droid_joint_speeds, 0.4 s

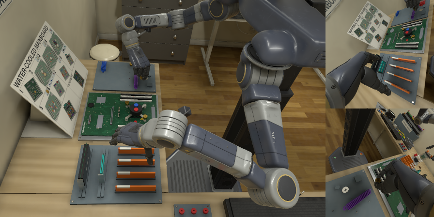R joints 51 55 -79 87 91 -99 -90, 389 -166 85, 0 -1 -100, -58 81 0, 4, tips 15 34 124, 15 61 125, 6 45 63, -10 43 56, -22 42 51. L joints 86 62 -73 108 86 -81 -30, 413 309 192, 0 0 -100, -71 70 0, 96, tips 15 12 123, 21 -106 124, 4 -106 125, -13 -107 122, -28 -104 102. Torso joints 608. Base. Camera 424 746 825, -12 -69 -72, -99 6 10

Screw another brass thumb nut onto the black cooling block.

[-0.81, 0.08, 0.02, -0.14, 0.06, 0.08, 0.04, 1.00, 0.000, 0.000, 0.000, 0.000, 0.000, 0.000, 0.000, 0.000, 0.000, 0.000, 0.000, 0.000, 0.000, 0.000, 0.000, 0.00, 0.01, 0.01, 0.00, 0.01, -0.01, 0.01, 0.00, 0.000, 0.000, 0.000, 0.000, 0.000, 0.000, 0.000, 0.000, 0.000, 0.000, 0.000, 0.000, 0.000, 0.000, 0.000, -0.003, 0.000, 0.000, 0.000]
